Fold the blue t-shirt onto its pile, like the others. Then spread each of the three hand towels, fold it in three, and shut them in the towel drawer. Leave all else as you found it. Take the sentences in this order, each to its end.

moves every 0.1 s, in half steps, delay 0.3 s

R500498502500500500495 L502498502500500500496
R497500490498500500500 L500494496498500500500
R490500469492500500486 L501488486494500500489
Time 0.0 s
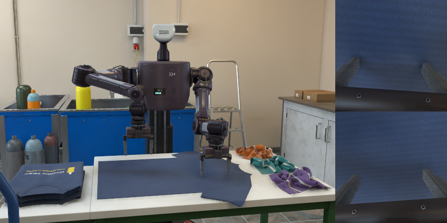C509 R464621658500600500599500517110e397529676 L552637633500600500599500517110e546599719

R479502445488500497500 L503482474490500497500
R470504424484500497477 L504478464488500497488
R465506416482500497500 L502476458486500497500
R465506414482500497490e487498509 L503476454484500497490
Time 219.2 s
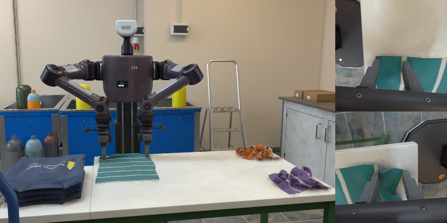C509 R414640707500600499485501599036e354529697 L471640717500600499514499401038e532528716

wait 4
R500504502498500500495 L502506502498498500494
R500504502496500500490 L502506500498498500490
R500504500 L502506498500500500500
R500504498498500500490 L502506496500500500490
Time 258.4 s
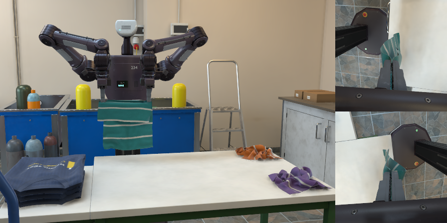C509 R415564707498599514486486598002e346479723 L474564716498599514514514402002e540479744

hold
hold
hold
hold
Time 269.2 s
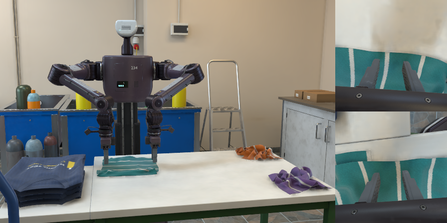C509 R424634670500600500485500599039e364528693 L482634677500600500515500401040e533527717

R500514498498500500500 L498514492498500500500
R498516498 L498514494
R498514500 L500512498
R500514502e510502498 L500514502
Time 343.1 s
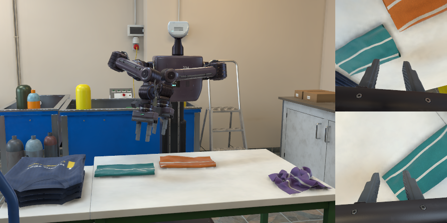C509 R470598635489597479411500546040e437511709 L487598670485594470589500454040e565523720

L502500502
hold
R502498504
L504498504
hold
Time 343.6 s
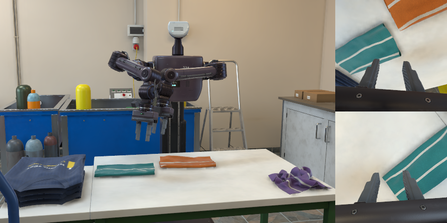C509 R470598635489597479411500546040e437511709 L487598670485594470588500453040e565523720

hold
R502498504
hold
R502502504 L502504502
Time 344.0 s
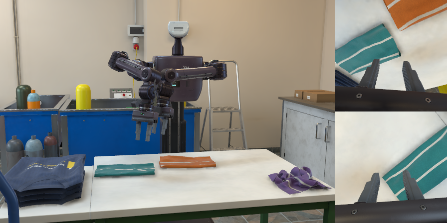C509 R470598635489597479411500547040e437511709 L487598670484594470588500453040e565523720

R502514504e508520496 L502516502e496516500
R502532504e508536496 L502532504e496532500
R500546502e510546496 L502544504e496542500
R500548502e508548496 L502548502e496548500
R502540502e508546496 L502542502e498546500
R502534504e508542496 L502536502e498540500
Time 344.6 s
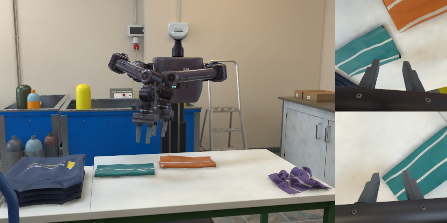C509 R470604635489597479411500547040e437517709 L487604670484594470588500453040e565529720

R502534504e508542498 L504534504e498538500
R502526504e506538498 L502526504e498534500
Re506522498
hold
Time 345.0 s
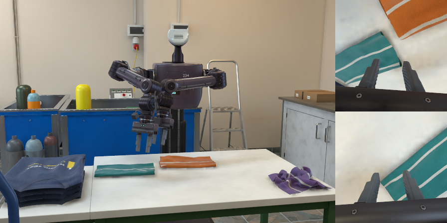C509 R470613635489597479411500547040e437526709 L487613670484594470588500453040e565538720

hold
hold
hold
B501500501
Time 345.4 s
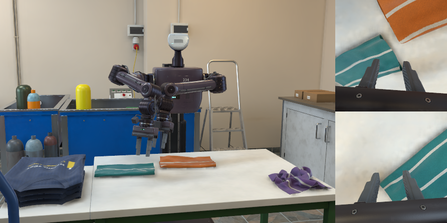C509 R470616635489597479411500547040e437529709 L487616670484594470588500453040e565540720

B504501506
B511502516
B518504527
B525505537
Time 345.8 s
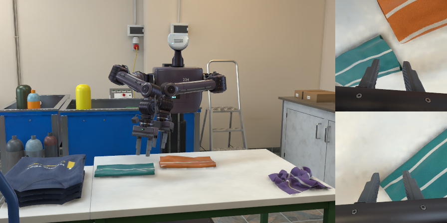C509 R471616635489597479411500546040e438529708 L487616670485594470589499453040e566541720

B531507545
B536508553
B539509559
B542510563
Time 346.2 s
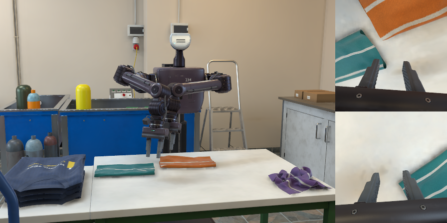C509 R490616623491597478407501538040e453529690 L503616660488594468592499462040e578541716

B544511565
B544511567
L503498503 B543511566
B541510562
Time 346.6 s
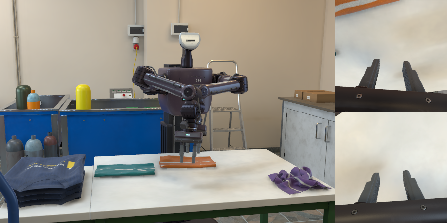C509 R530616606496597477402500520040e483529664 L537616644494594467598499479040e602541713

B538509557
B534508551
B529506543
B523505535
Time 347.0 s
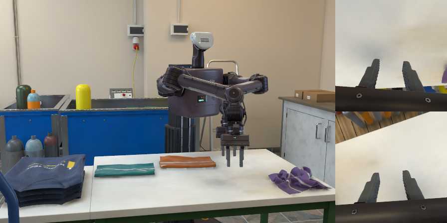C509 R577616595500597476400500501040e517528643 L577616634500594466600500499040e625540715

B517503525
B510502514
hold
hold
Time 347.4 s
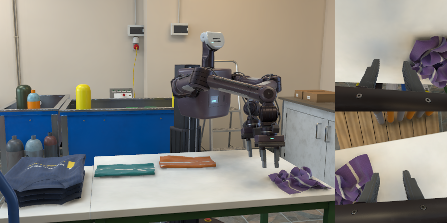C509 R607616593503597477401500488040e539528634 L602616632504594466599500511040e638540717

hold
hold
hold
hold
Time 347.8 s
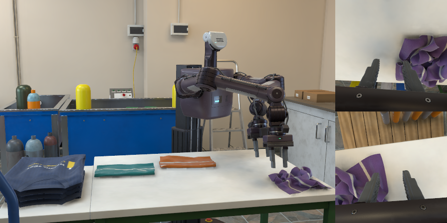C509 R610615594504597476401500487040e540528634 L604616632505594466599499513040e639540717

hold
hold
hold
hold
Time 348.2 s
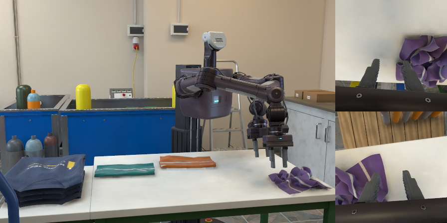C509 R611616593503597477401500487040e541529634 L605616632505594466599500513040e639541717

R509508502 L508508503
R517518500 L516518502500500500497
R526530499502500501500 L523528502503500500500
R530536497503500500500 L526532502
